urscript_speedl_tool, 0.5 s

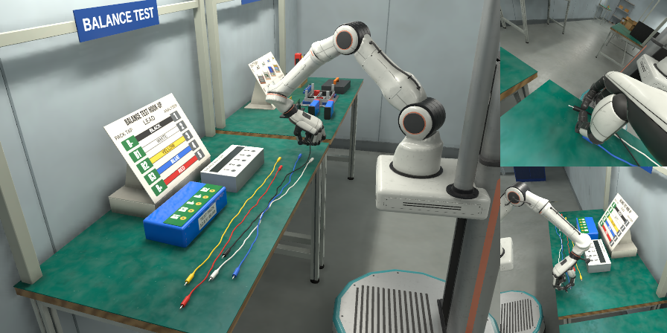R 232 719 1759, 3 98 19, 98 1 -21, 0, tips 25 53 154, 28 77 156, 9 64 89, -14 60 80, -31 59 73. Base. Camera 756, -2 42 91, 100 5 0

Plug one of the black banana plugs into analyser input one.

speedl(in_tool([-0.218, -0.048, -0.080, 0.22, -0.60, 0.22]), a=5)
rq_move(255)
set_thumb([0.000, 0.000, 0.000])
set_index([0.000, 0.000, 0.000])
set_middle([0.000, 0.000, 0.000])
set_ring([0.000, 0.000, 0.000])
set_little([0.000, 0.000, 0.000])
set_base([0.000, 0.000, 0.000])
